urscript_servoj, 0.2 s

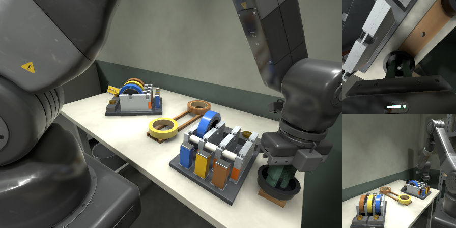R joints 42 48 95 0 38 -79, 361 -360 31, 0 0 -100, 60 -80 0, 16. Torso joints 463. Base. Camera 21 -290 331, 75 47 -46, 54 -84 1
servoj([0.7337, 0.8295, 1.6544, -0.0023, 0.6580, -1.3746])
rq_move(217)
set_torso([0.463])
set_base([0.000, 0.000, 0.0000])

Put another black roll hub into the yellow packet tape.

servoj([0.7340, 0.8008, 1.6494, -0.0022, 0.6917, -1.3751])
rq_move(255)
